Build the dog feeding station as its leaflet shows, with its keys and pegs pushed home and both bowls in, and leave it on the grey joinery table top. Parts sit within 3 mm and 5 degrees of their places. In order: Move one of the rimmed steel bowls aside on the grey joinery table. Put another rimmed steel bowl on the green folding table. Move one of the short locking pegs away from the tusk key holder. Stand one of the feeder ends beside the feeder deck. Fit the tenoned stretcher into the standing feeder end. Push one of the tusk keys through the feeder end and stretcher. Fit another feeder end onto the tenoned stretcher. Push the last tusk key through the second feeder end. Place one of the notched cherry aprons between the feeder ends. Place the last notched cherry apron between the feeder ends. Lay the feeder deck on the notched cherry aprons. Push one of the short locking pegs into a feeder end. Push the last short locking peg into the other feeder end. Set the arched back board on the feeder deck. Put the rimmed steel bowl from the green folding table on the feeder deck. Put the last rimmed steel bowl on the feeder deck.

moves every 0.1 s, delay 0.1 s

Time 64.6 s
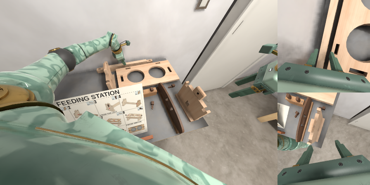C558 R605583306481596521570498571074e633549227 L476629404521594526524521405038e427565329

L502512503
L501510503
L502509502
L502506502
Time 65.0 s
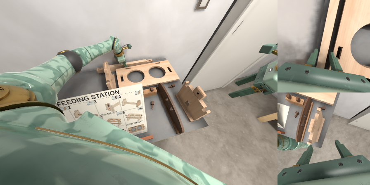C558 R605583306481596521570498571074e633549227 L477635406520595525523521405038e432567330

L501504501
hold
hold
L500499500500500500462
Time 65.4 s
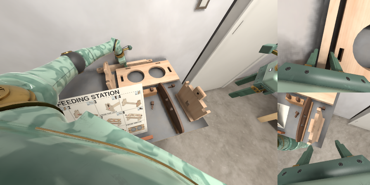C558 R605583306481596521570498571074e633549227 L478638407520595526523521405038e434568330

hold
hold
hold
L499500500
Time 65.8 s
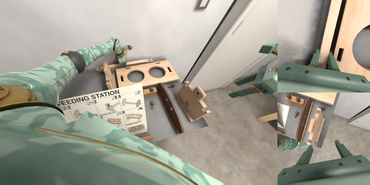C558 R605583306481596521570498571074e633549227 L478637407520595525523521405026e434568330

L500496499
L500489498
L501480496
L502474494
